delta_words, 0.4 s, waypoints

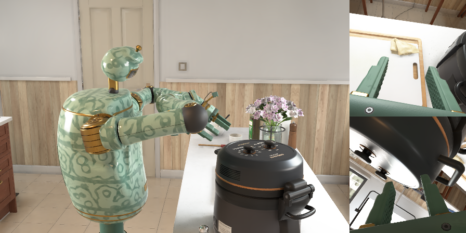R 145 415 1450, 82 57 -3, -43 65 63, 38. L 243 461 1762, 80 57 -20, -24 0 -97, 55. Base. Camera 792, 0 23 97, 100 0 0

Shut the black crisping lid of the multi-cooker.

done
